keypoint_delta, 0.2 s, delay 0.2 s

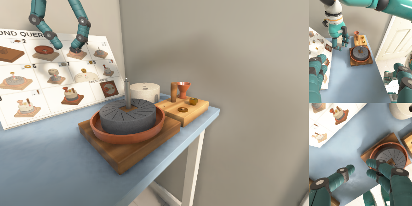R -203 -17 337, 0 100 0, 98 0 20, 22, tips 0 -20 146, 12 19 147, -12 19 146. L -303 -176 135, 67 56 48, 58 0 -81, 126, tips 0 75 145, 12 -74 147, -12 -74 147. Base. Head -31 22. Camera 1005, 0 37 93, 100 0 0

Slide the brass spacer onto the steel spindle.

R500500500496500499504500501t500500500i500500500m500500500 L500500500 B561475378
